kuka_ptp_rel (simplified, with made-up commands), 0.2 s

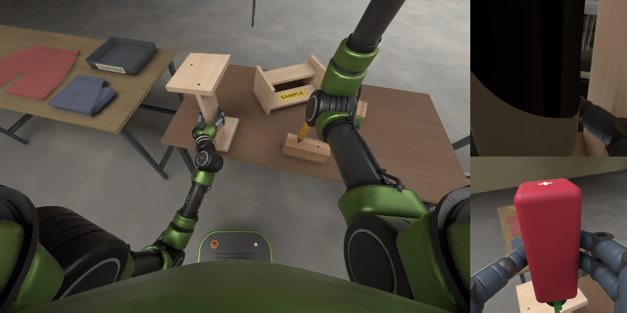R joints 6 69 112 100 -97 96, 552 -41 662, 59 80 -15, 81 -59 1, 35, tips 0 -23 143, 12 29 147, -12 29 147. L joints -24 -6 121 -66 -49 -33, 613 76 180, 94 -35 -1, 35 94 -1, 11, tips 0 17 143, 12 -12 146, -12 -10 146. Torso joints 511. Base. Head 0 60. Camera 103 0 700, 49 0 -87, 0 -100 0

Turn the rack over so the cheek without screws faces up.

R: GRIP(19.5)
L: PTP_REL {A1 -0.11, A2 0.90, A3 1.84, A4 1.95, A5 -1.27, A6 -3.14}
L: GRIP(0.0)
L: SET_thumb({thumb_x 0.0, thumb_y 0.5, thumb_z 0.9})
L: SET_index({index_x 0.0, index_y 2.0, index_z -1.8})
